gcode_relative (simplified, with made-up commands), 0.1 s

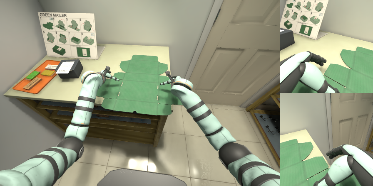R 643 -87 866, 50 55 -66, 68 -73 -10, 81, tips 13 -10 103, 18 89 104, 3 90 105. L 651 241 866, 50 -56 -66, -68 -72 10, 81, tips 13 10 103, 18 -89 104, 3 -90 105. Base. Head 7 43. Camera 147 10 1351, 62 9 -78, 12 -99 -2

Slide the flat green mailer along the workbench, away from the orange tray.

T1 G91 G1 X-1.1 Y1.0 Z-8.8
T2 G91 G1 X-0.8 Y-1.1 Z-8.7
